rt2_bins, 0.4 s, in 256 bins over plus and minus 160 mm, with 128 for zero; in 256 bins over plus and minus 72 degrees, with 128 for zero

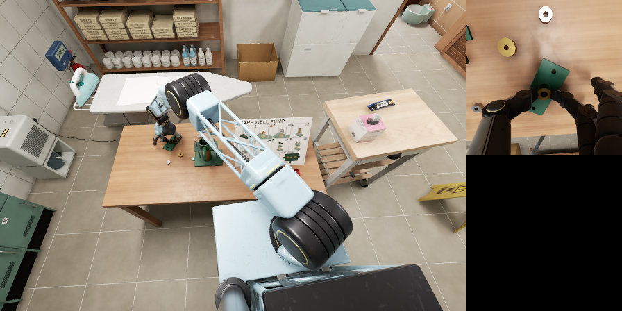R 754 481 844, 1 2 -100, 21 98 2, 19, tips 0 -23 175, 30 96 176, 0 19 177, -30 95 176. Base. Camera 7 195 1882, 49 -7 -87, -15 -99 0

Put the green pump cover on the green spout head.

0 115 107 193 128 128 116 248 128 128 128 128 128 128 128 128 128 128 128 128 128 128 128
